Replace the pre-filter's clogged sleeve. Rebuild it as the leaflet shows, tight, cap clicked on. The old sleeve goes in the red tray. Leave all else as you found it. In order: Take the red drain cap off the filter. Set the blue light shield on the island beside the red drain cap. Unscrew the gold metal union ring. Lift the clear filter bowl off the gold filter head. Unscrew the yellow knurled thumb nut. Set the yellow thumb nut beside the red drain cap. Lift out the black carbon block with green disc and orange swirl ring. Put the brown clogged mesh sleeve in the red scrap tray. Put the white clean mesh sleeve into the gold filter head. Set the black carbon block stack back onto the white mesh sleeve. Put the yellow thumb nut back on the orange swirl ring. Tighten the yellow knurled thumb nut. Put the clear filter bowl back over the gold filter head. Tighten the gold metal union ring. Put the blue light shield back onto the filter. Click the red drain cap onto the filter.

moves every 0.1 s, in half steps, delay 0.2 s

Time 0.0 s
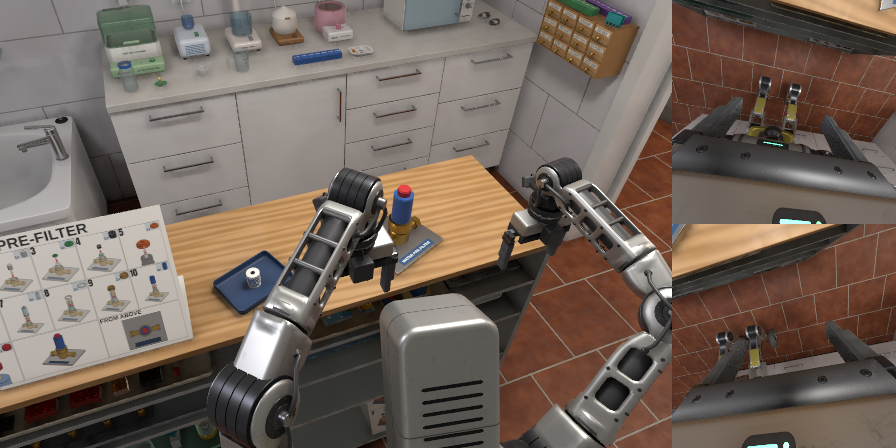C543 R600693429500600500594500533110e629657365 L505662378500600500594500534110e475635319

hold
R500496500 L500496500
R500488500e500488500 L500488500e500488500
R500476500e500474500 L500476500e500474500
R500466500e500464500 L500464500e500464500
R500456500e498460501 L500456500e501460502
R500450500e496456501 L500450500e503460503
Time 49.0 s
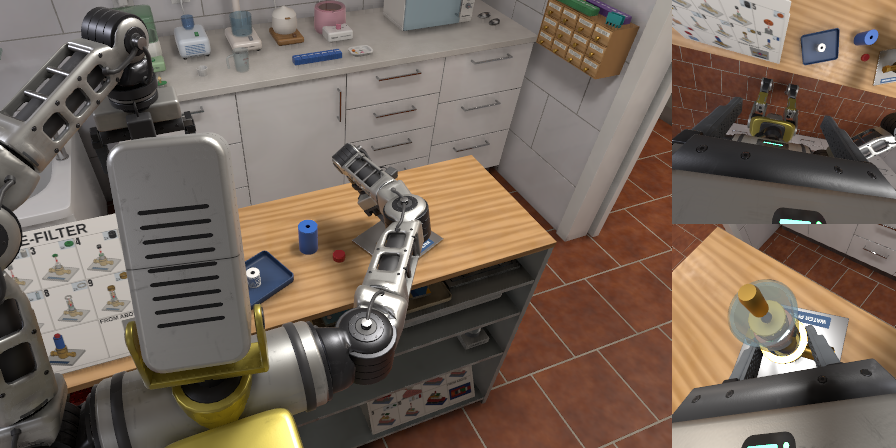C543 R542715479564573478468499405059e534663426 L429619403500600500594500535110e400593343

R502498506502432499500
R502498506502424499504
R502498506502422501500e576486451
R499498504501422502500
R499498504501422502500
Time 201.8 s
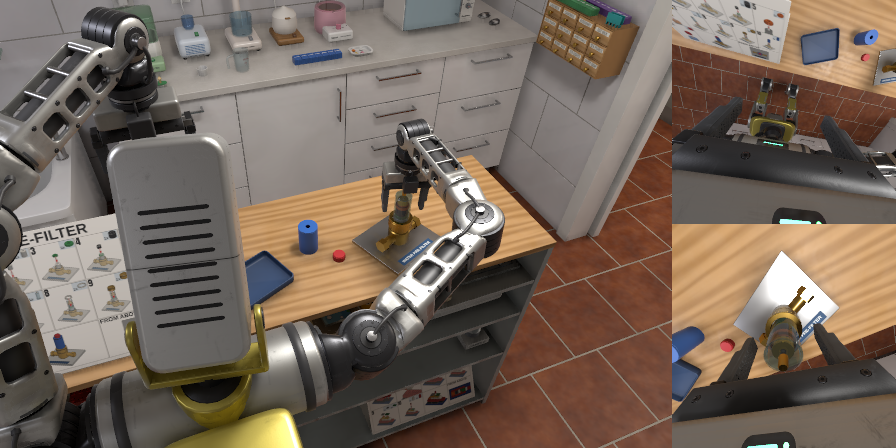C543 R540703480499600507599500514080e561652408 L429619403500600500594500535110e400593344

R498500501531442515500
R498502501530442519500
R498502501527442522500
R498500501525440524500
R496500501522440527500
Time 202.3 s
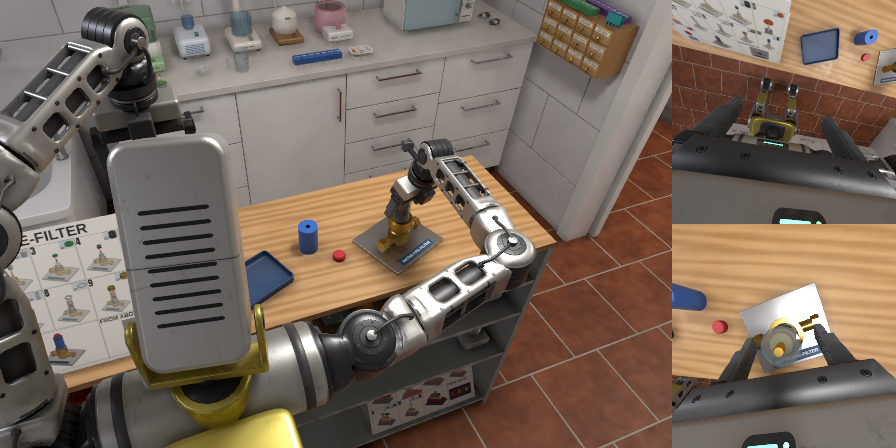C543 R540703480476592530578500563080e572658396 L429619403500600500594500535110e400593344

R496506499518442528500
R498514499514442527500
R498526499510450520500
R498542499506460513500e468504542
R498544499504472507500e470506535
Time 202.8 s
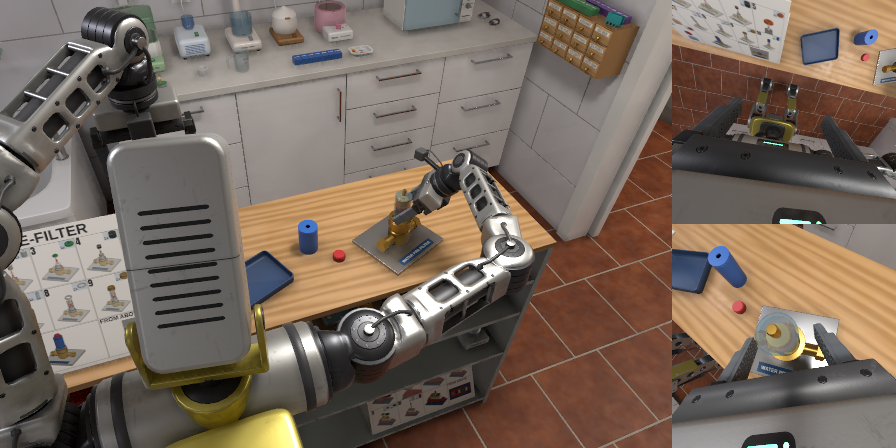C543 R539705480439577521533501594080e573660395 L429619403500600500594500535110e400593343

R498536499503480503500e475506530
R499522498500488500500
hold
R502500499500498500500
hold
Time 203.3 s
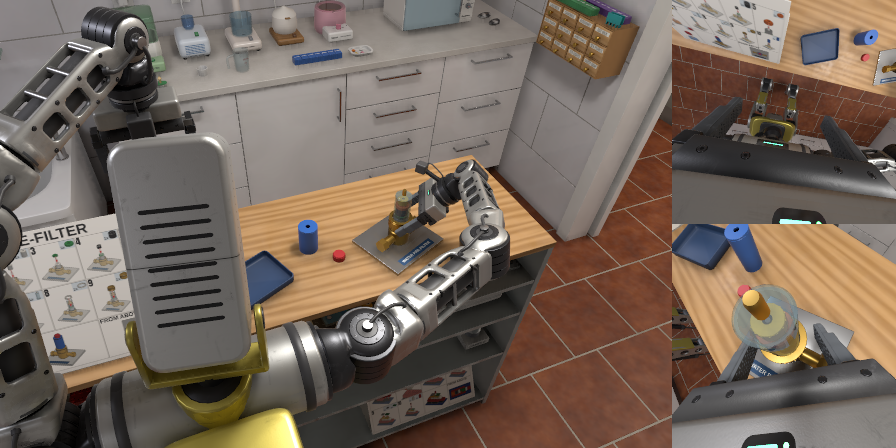C543 R539714480432573509513500599080e566662404 L429619403500600500594500535110e400593343

hold
R498502501500512500472
R499500502500524500500
R501498502500540500500
R503498503499554498500
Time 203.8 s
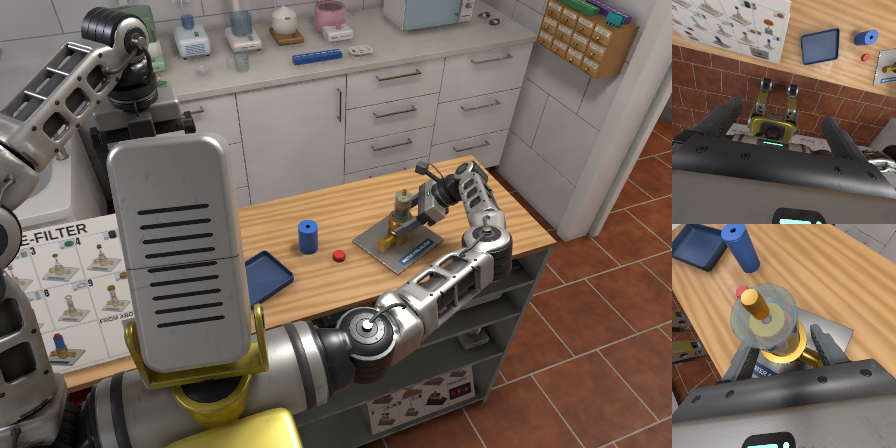C543 R539714480433573512518500598059e567662403 L429619403500600500594500535110e400593343

R503500503499568498500
R505500503500574500500
R505500503500570500500
R505500503500562500500
R502500501500558500500
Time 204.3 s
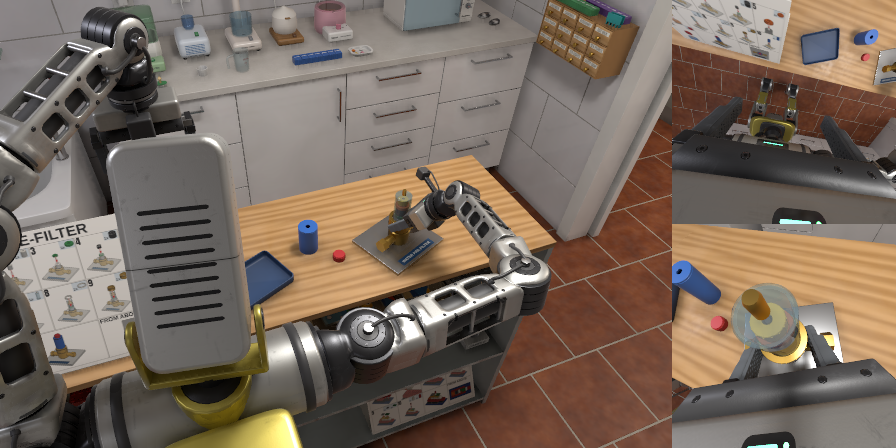C543 R539715481451574547569500572058e578663386 L429619403500600500594500535110e400593343

R502500501500558500500
R502500501500556500500
R504500501500558500500
R504500501500562500500
R504500501502568499500
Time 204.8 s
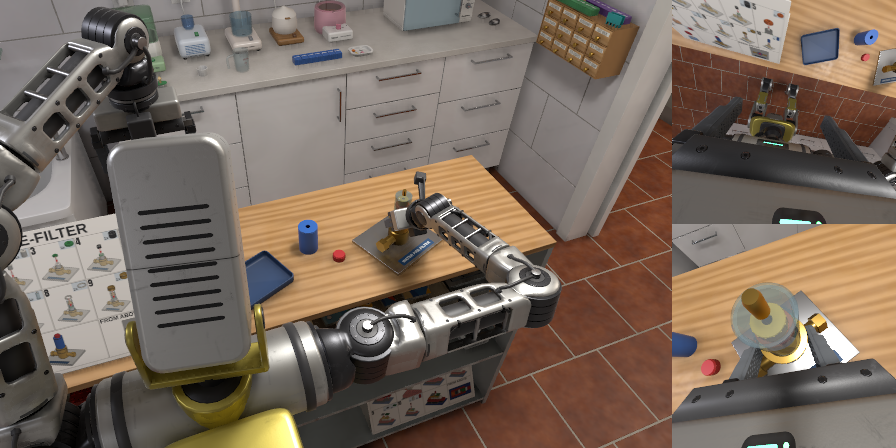C543 R540715481484574566597500524058e580663380 L429619403500600500594500535110e400593343

R504498501502574499500
R504498499500578500500
R504498499500578500500e450486578 Le502500499
R504498499500580500500
R504498499500580500500
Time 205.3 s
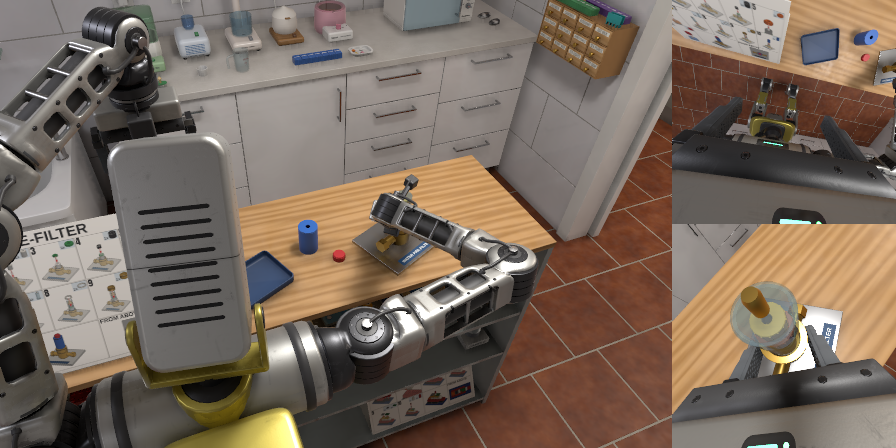C543 R541715481529573561590500457058e574663393 L429619403500600500594500535110e400593343

R503498497500580500500
R503498497500580500500
R501498498500580500500
R501498498500580500500e421504552
R501498496500578500500
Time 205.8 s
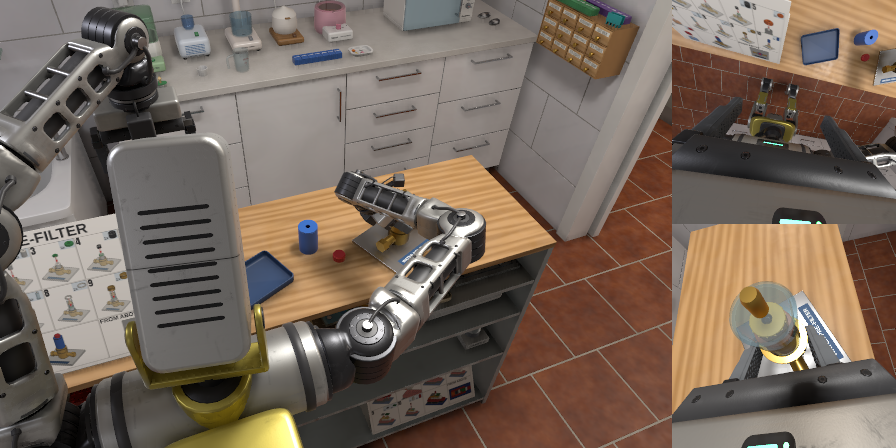C543 R542715480563573524536500407058e557661413 L429619403500600500594500535110e401593343

R499498498500570500500
R499498498499560498500
R499498498499542498500
R500498500500522500516
R500498500500500500500
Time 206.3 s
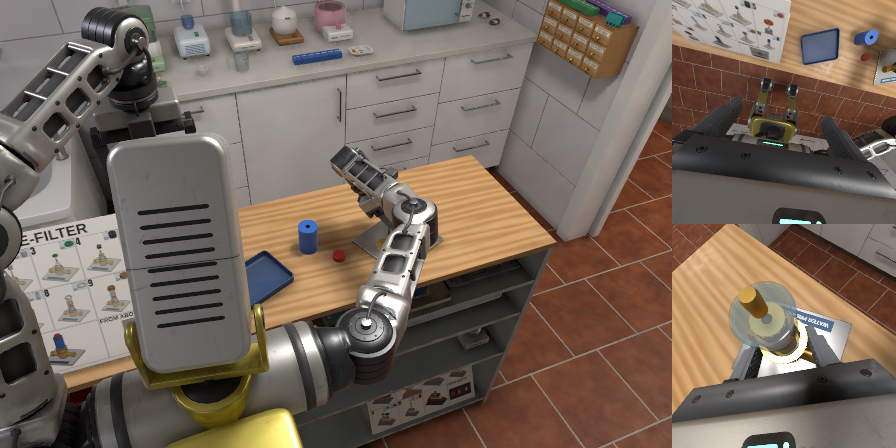C543 R542715479565573481472500404058e537664425 L429619403500600500594500535110e400593343

R501498502499480498500
R501500502500458500500e545484484 Le500502500
R501500502500444500500
R501500502500432500500
R499502504500424500500
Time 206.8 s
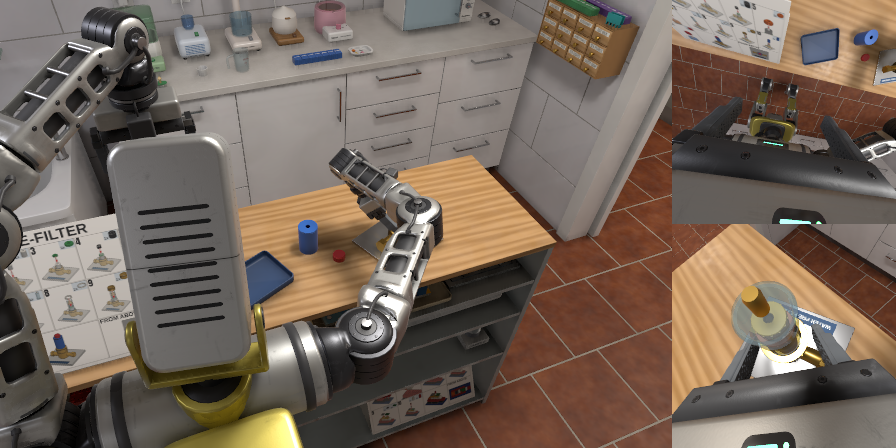C543 R542714480568573492488500401074e539663424 L429619403500600500594500535110e400593343

R499502504498422501500
R497500503498420501500
R497500503500420500500e574494435
R499500502500422500500
R496500501500422500500
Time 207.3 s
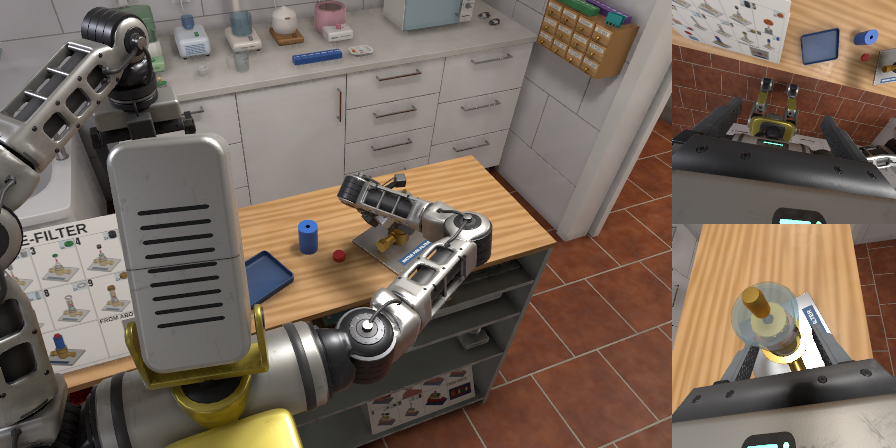C543 R541715480556573539558500418074e559661411 L429619403500600500594500535110e401593343

R496500501500420500500
R496500501500420500500
R496500501500422500500
R494502502498428501500
R496500501498434501500
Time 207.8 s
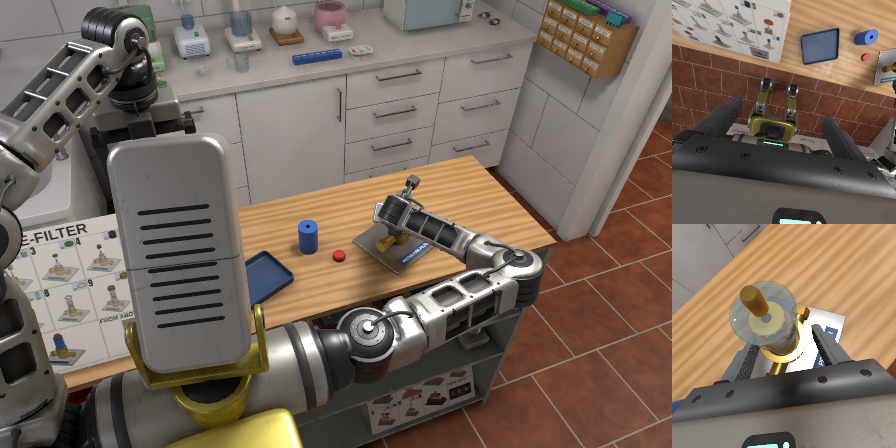C543 R541715481514573567598500480074e576662390 L429619403500600500594500535110e400593343

R496500501500438500500
R498500501502440499500
R498500499502442499500
R498500499500442500500
R496500499499440498500
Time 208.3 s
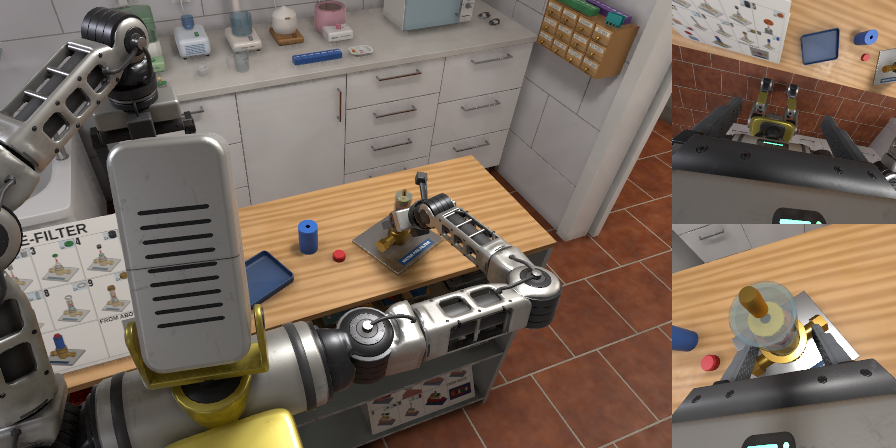C543 R540715481473573563592500540074e580663380 L429619403500600500594500535110e400593343

R495500497499438498500
R495500497500430500500
R495500497500424500500
R495498497501428502500e454490576 Le502500499
R497498497501440502500
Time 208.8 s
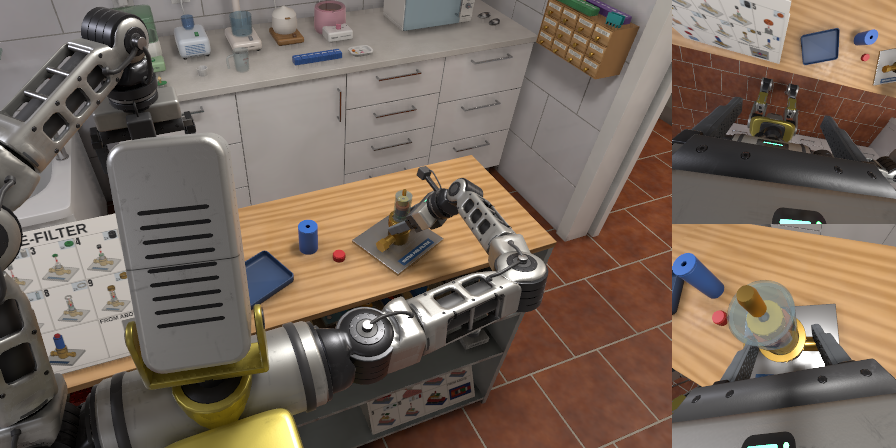C543 R540715480443574535553500585074e577663388 L429619403500600500594500535110e400593343

R499496498502458499500
R499502498502476499500
R500500500500490500500
hold
hold
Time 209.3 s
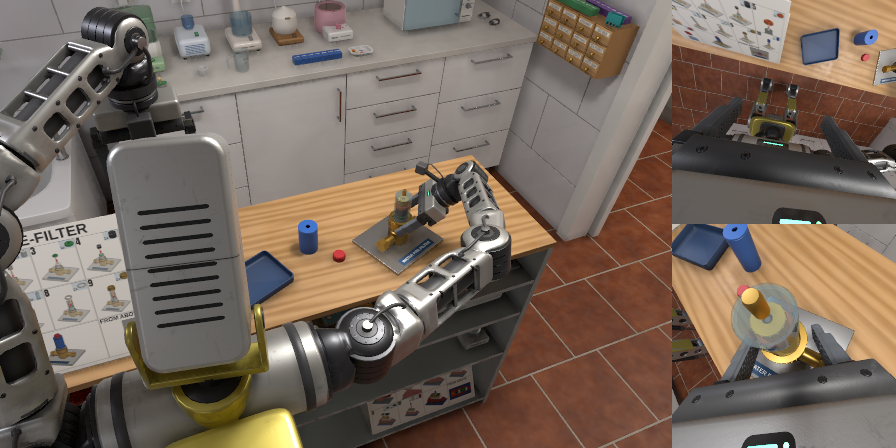C543 R539714480432573509513500599074e566662404 L429619403500600500594500535110e401593343

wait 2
R502500499500510500478
R502500501500522500500
R502500501502538499500
R503500503502554499500
R503502503500566500500
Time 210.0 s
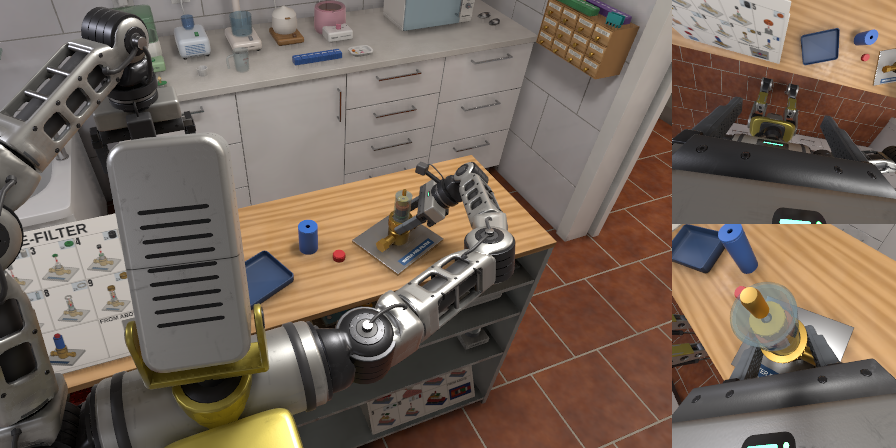C543 R539715480433573514521500598058e568662401 L429619403500600500594500535110e401593343

R505502503500574500500
R505502503500570500500
R505502503500562500500
R504502501500560500500
R502502501500558500500
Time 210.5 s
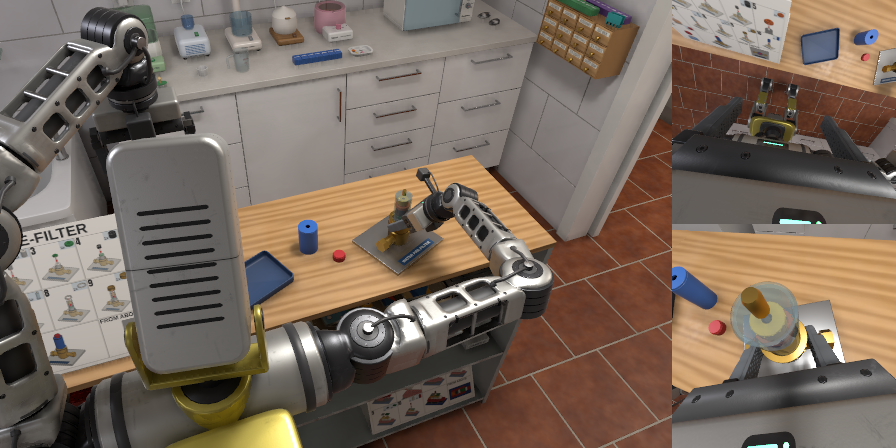C543 R539715480454574550573500568058e579663383 L429619403500600500594500535110e401593343

R502502501500556500500
R504502501500558500500
R504502501500562500500
R504500501500566500500
R504500501500572500500
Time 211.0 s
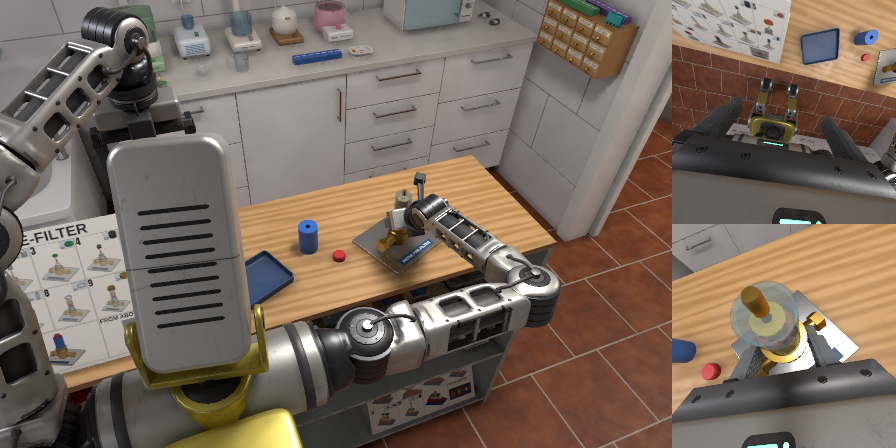C543 R540715481487573567598500519058e580663381 L429619403500600500594500535110e401593343

R504500501500578500500e461490571 Le500500500
R506500498500580500500
R506500498500580500500
R506500498500580500500
R506500498500580500500e427488574
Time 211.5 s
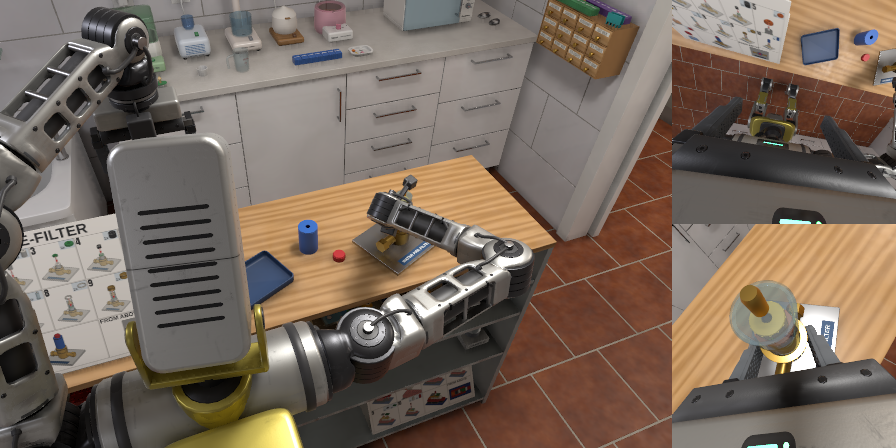C543 R541715481533573559587500451058e572661397 L429619403500600500594500535110e401593343

R503500497500580500500
R503500497500580500500
R503500497500580500500
R503500497500576500500
R501500498499568498500
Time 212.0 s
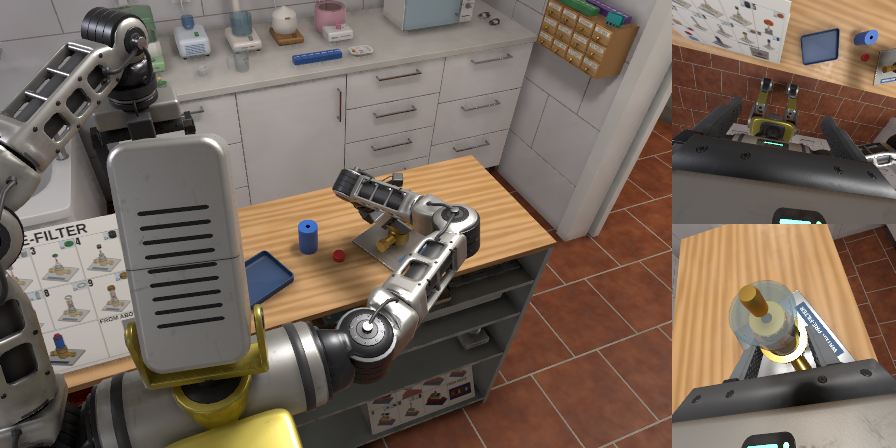C543 R541715480565573519528500404058e553660416 L429619403500600500594500535110e401593343

R501500498499558498500
R501500498500540500500
R501500498500520500516
R502500499500500500500
R501500502500480500500e523488492
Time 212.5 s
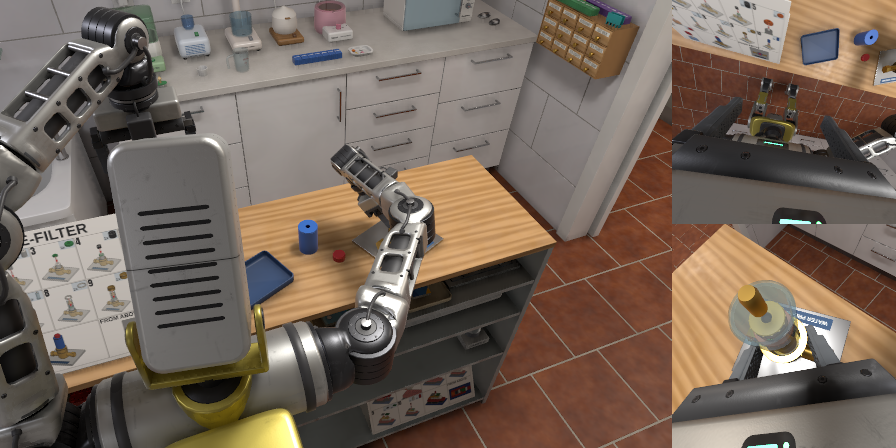C543 R541715479565573479469500405058e535664425 L429619403500600500594500535110e401593343

R501500504500458500500
R501500502500444500500
R501500502500432500500
R499500504500424500500
R499500504500420500500
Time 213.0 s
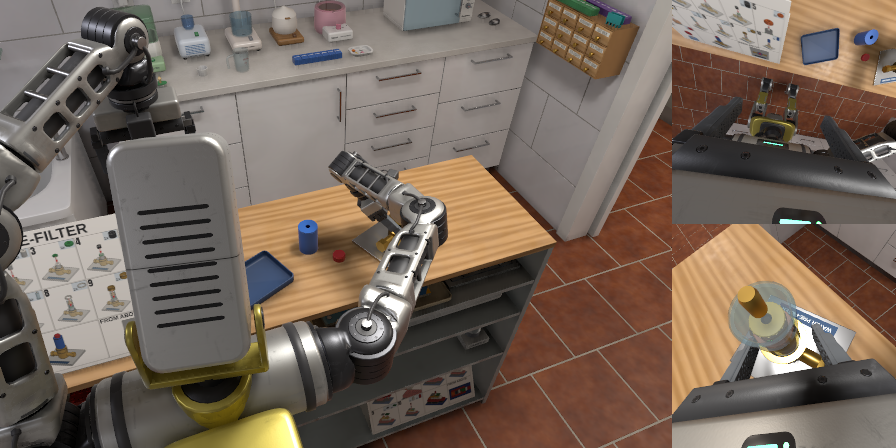C543 R542715479568573496494500400074e543662422 L429619403500600500594500535110e401593343

R499500502500420500500e574490443
R497502503500422500500
R497500503500422500500
R497500503498422501500
R497500503498420501500
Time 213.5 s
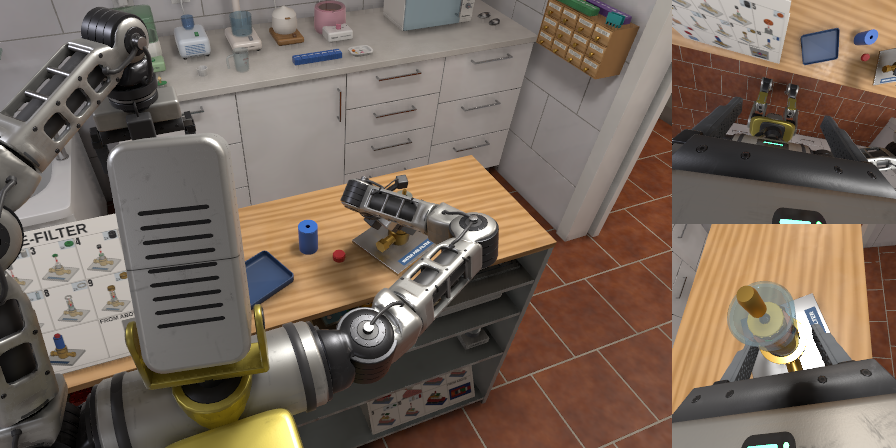C543 R541715480553573544564500423074e563660407 L429619403500600500594500535110e401593343

R496500501500420500500
R496500499500422500500
R496502501500428500500
R496502501500434500500
R496500501500438500500
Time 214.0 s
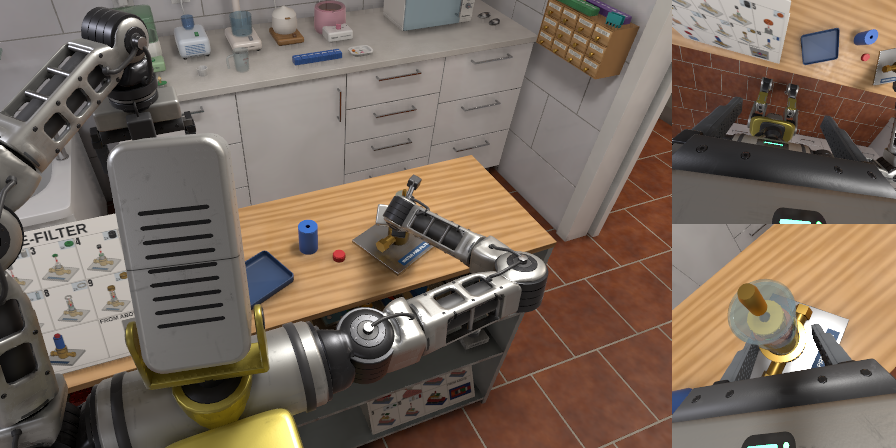C543 R540715481508573567599500488074e578663386 L429619403500600500594500535110e401593343

R496498501500440500500
R498500499500442500500
R498500499500442500500
R496500499502440499500
R495500497502436499500
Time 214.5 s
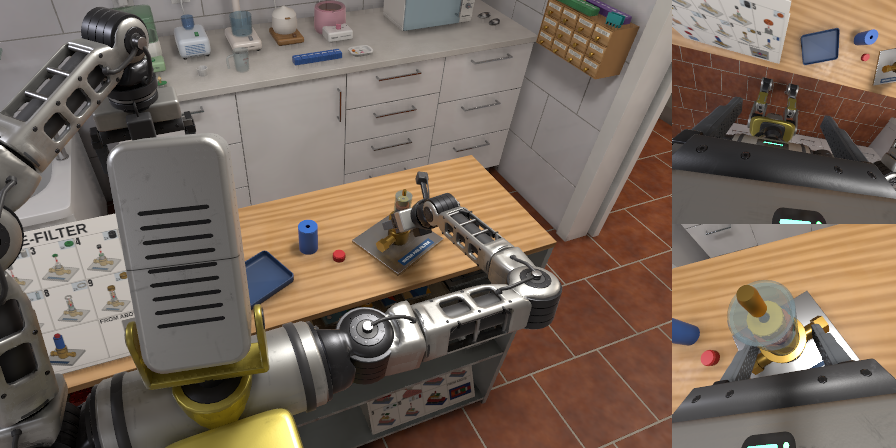C543 R540715481469573561589500545074e580664380 L429619403500600500594500535110e401593343

R495502497499430498500
R495500497500424500500
R495498497501428502500e454488576 Le498500501
R497498497502440499500
R499496498502460499500
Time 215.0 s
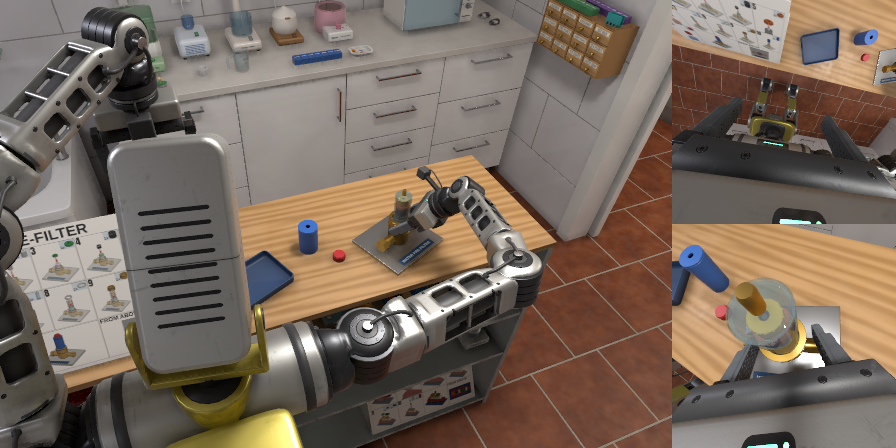C543 R539715480440574531546500589074e575663392 L429619403500600500594500535110e401593343

R499502498500476500500
R502500499500488500500
hold
R500500500
hold
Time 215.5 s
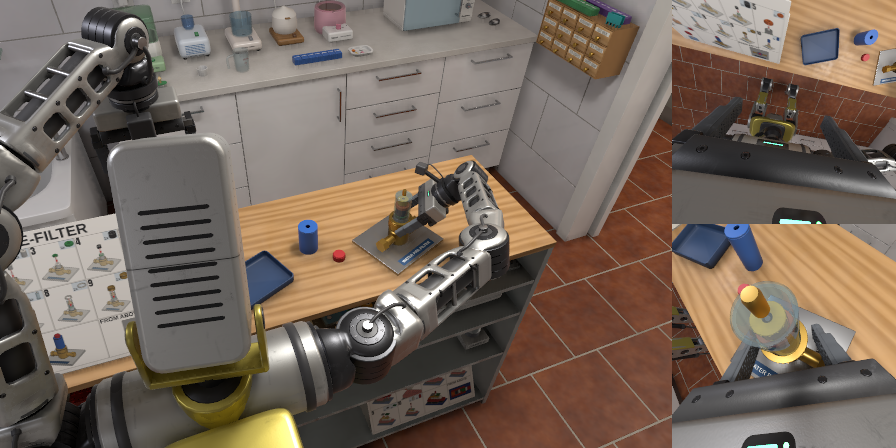C543 R539715480432573508512500599074e566662405 L429619403500600500594500535110e401593343

R500500500500504500478
R500500500500512500500
R501500502500524500500
R501500502500540500500
R503502503499556498500
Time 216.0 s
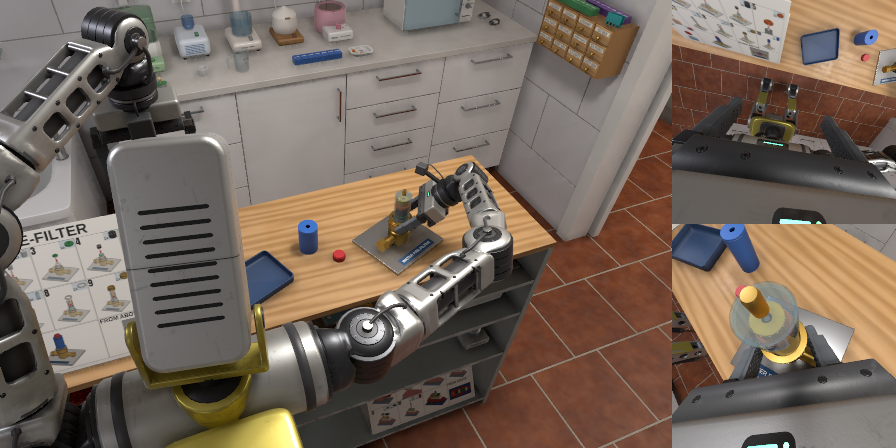C543 R539715480433573513518500598058e567662403 L429619403500600500594500535110e401593343

R503502503499568498500
R505502503500574500500
R505502503500570500500
R504502501500562500500
R504502501500558500500
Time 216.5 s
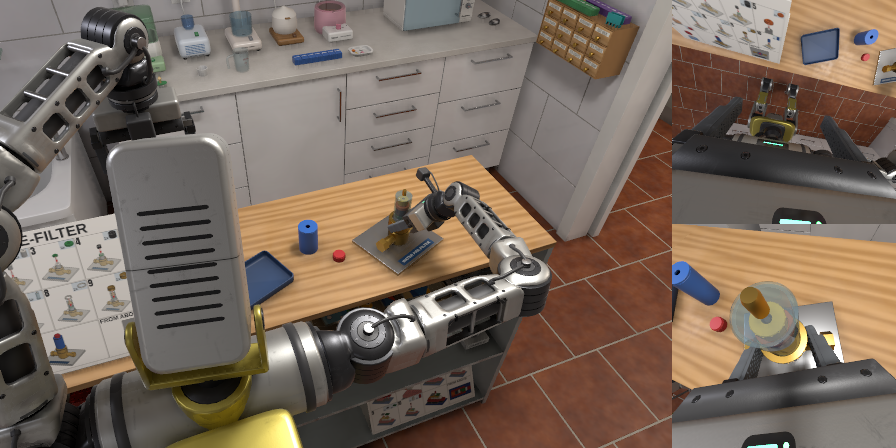C543 R539715481452574548570500571059e578663386 L429619403500600500594500535110e401593343

R502502501500556500500
R502502501500556500500
R504502501500558500500
R504502499500562500500
R504502499500568500500
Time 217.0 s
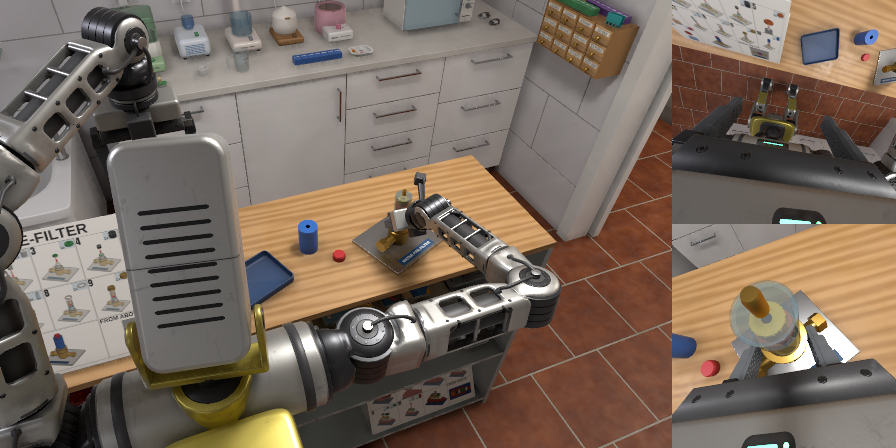C543 R540715481484574566597500523059e580663380 L429619403500600500594500535110e401593343

R504500499500574500500
R504500499500578500500e460486573 Le499500498
R504500499500580500500
R504500499500580500500
R503500497500580500500
